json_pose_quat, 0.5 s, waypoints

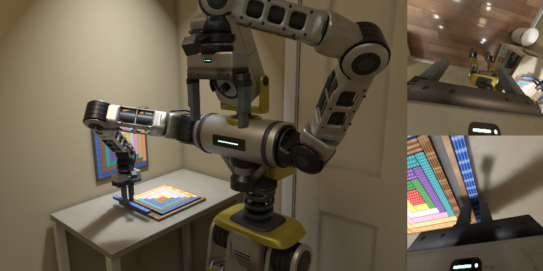R 96 -553 53, 0 0 -100, 100 0 0, 19. L 359 184 510, 0 0 -100, 0 -100 0, 110. Base. Camera 851 624 628, -70 -68 -22, -69 72 -3
{"right": {"position": [0.096, -0.553, 0.053], "rotation": [0.002, 0.706, 0.709, -0.001], "gripper": 0.019}, "left": {"position": [0.359, 0.184, 0.510], "rotation": [0.000, 1.000, 0.000, 0.000], "gripper": 0.110}, "base": [0.000, 0.000, 0.000]}

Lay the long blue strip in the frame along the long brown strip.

{"right": {"position": [0.059, -0.538, 0.046], "rotation": [0.000, 0.704, 0.710, -0.002], "gripper": 0.000}}
